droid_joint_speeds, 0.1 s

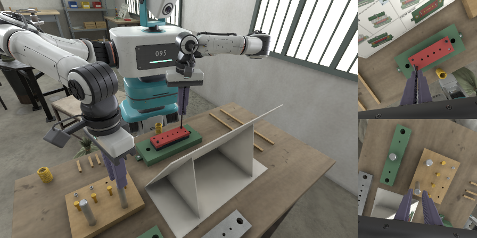R joints 121 38 -124 79 -64 82 102, 537 -277 148, 0 0 -100, -94 -34 0, 25. L joints 102 18 -84 116 104 -93 -95, 318 19 145, 1 -1 -100, -24 -97 1, 5. Torso joints 310. Base. Camera 854 -282 539, -72 39 -58, 45 89 4

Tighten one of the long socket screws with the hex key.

[0.00, 0.00, 0.00, 0.00, 0.00, 0.00, 0.00, 0.81, 0.18, -0.05, -0.18, -0.05, 0.10, 0.11, 0.96, 1.00, 0.002, 0.000, 0.000, 0.00]
